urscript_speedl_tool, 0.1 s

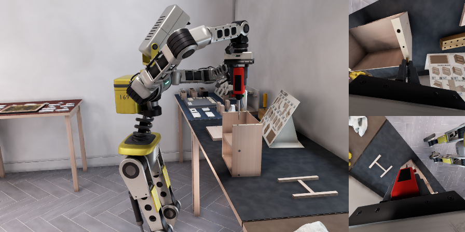R 256 192 1249, 1 100 -1, -91 1 41, 42. L 328 357 1534, 27 96 -12, 40 0 91, 6. Base. Camera 1432, -1 25 97, 100 3 0

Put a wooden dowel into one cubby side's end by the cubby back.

speedl(in_tool([0.000, 0.000, 0.000, 0.00, 0.00, 0.00]), a=5) # right
rq_move(181) # right
speedl(in_tool([0.004, -0.010, 0.002, 0.00, 0.00, 0.00]), a=5) # left
rq_move(255) # left
set_base([0.000, 0.000, 0.00])
